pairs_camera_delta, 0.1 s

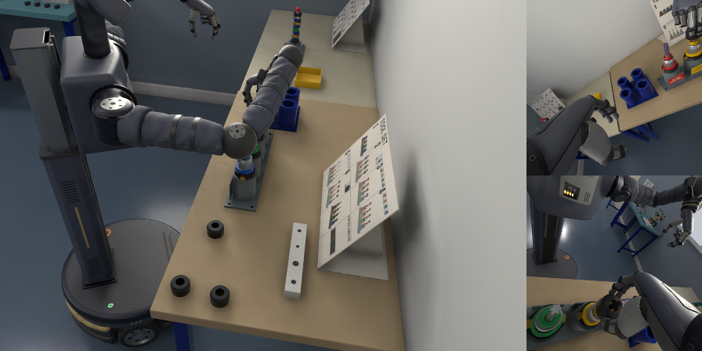R -21 -228 1376, -6 76 64, -74 -46 48, 42, tips 15 18 124, 24 75 125, 6 75 125, -10 42 56, -22 42 51. L -221 -528 1585, -6 76 65, -100 -1 -8, 46, tips 15 -16 124, 24 -77 125, 6 -78 125, -10 -40 66, -21 -39 59. Base. Camera 937, 6 -76 -65

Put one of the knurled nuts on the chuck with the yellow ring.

R: position x=-2 y=+19 z=+15 rotation rx=+0.1 ry=+0.0 rz=+0.0 grip=-15 thumb thumb_x=+3 thumb_y=+24 thumb_z=-5 index index_x=-1 index_y=-11 index_z=-2 middle middle_x=+0 middle_y=-12 middle_z=-3 ring ring_x=+0 ring_y=+0 ring_z=+0 little little_x=+0 little_y=+0 little_z=+0 | L: position x=+0 y=+0 z=+0 grip=+1 thumb thumb_x=+0 thumb_y=+0 thumb_z=+0 index index_x=+0 index_y=+0 index_z=+0 middle middle_x=+0 middle_y=+0 middle_z=+0 little little_x=+1 little_y=+0 little_z=+0
